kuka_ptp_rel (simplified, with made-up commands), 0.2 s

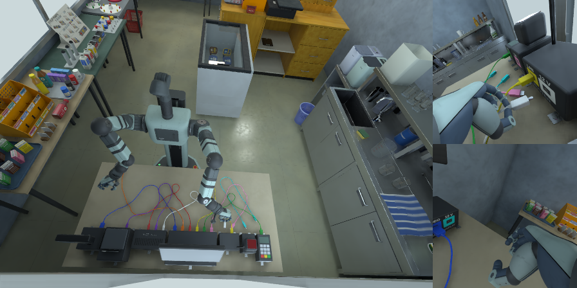R joints 140 13 24 128 64 5 98, 462 -307 134, 42 0 -91, 1 -100 0, 22, tips 13 15 91, 14 63 92, 5 37 63, -8 33 56. L joints 111 20 20 77 60 1 71, 578 419 37, 36 8 -93, 18 -98 -1, 0, tips 14 -30 91, 17 -44 92, 5 -38 53, -9 -36 47. Torso joints 688. Base. Camera 864 216 1336, -55 8 -83, -3 99 12

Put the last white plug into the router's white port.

R: GRIP(21.7)
L: PTP_REL {A1 -0.17, A2 -0.14, A3 0.02, A4 -0.30, A5 -0.02, A6 -0.12, A7 -0.06}
L: GRIP(0.5)
